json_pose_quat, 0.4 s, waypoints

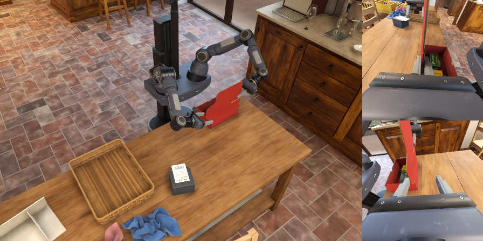R 598 -213 942, -2 93 -38, 100 1 -3, 70. L 546 87 930, -1 -93 -37, -100 0 2, 7. Base. Camera 1478 -1025 2112, -58 41 -71, 58 81 0
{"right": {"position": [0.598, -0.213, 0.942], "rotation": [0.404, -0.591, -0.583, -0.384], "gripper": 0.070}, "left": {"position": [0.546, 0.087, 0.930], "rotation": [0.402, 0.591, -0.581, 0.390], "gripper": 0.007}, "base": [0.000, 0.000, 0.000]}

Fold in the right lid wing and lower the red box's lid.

{"right": {"position": [0.588, -0.175, 0.930], "rotation": [0.403, -0.588, -0.585, -0.387]}, "left": {"position": [0.546, 0.087, 0.931], "rotation": [0.399, 0.593, -0.580, 0.392], "gripper": 0.001}}
